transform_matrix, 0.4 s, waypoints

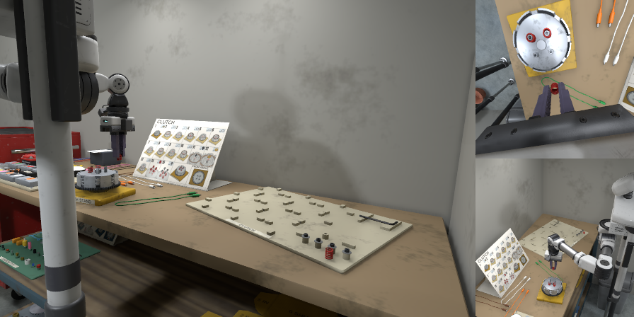R 554 183 157, -1 -1 -100, 100 9 -1, 16. Base. Camera -174 -592 299, 90 42 -14, 43 -90 4
matrix: -0.092 0.996 -0.008 0.554 0.996 0.092 -0.011 0.183 -0.011 -0.009 -1.000 0.157; gripper: 0.016
base: 0.000 0.000 0.000

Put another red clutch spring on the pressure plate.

matrix: -0.068 0.998 -0.008 0.522 0.998 0.068 -0.002 0.241 -0.002 -0.008 -1.000 0.145; gripper: 0.011
base: -0.001 0.000 0.000
